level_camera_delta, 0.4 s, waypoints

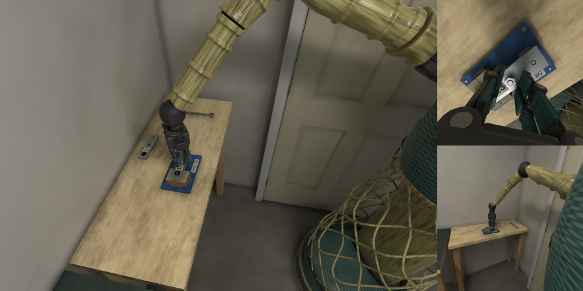R -153 740 619, 0 100 0, 93 0 38, 27. Base. Camera 819, 0 73 68, 100 1 0

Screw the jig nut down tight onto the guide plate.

R500500500500400501500 B500500500
